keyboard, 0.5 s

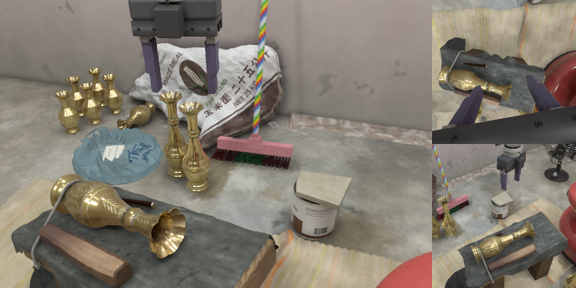R -55 225 504, 1 100 -2, 98 -1 -18, 72. Camera 711, -2 55 84, 100 4 0

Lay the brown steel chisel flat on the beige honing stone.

> a38 f30 w5 k2 q20 l1 x25
